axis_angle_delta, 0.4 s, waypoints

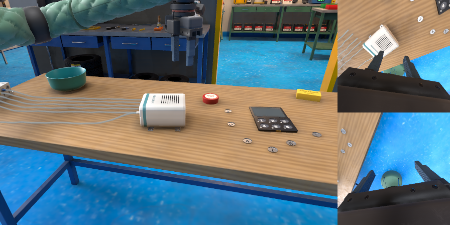R 855 -250 272, 0 0 -100, 0 -100 0, 110. L 817 279 225, -1 0 -100, 10 -100 0, 55. Camera 430 -290 408, 45 76 -47, 86 -52 -2

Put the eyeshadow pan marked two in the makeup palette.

right position: 0.0 -0.1 0.0; rotation: 0.64 -0.76 0.04 0.1
left position: 11.0 -10.1 -4.5; rotation: -0.05 -0.17 0.98 2.9; gripper: 3.9
